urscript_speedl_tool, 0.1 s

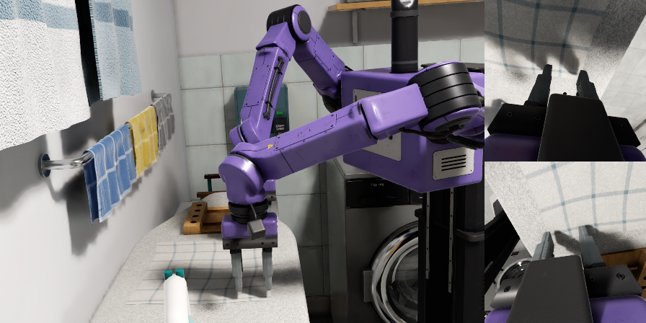R 3 442 1189, 0 100 0, -100 0 5, 42. L -9 444 927, 0 100 0, 100 0 -5, 42. Base. Camera 612, -2 23 97, 100 7 0

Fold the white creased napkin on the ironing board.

speedl(in_tool([-0.002, -0.002, 0.041, -0.03, 0.00, 0.00]), a=5) # right
rq_move(141) # right
speedl(in_tool([0.000, 0.000, 0.041, 0.00, 0.00, 0.00]), a=5) # left
rq_move(142) # left
set_base([0.000, 0.000, 0.00])
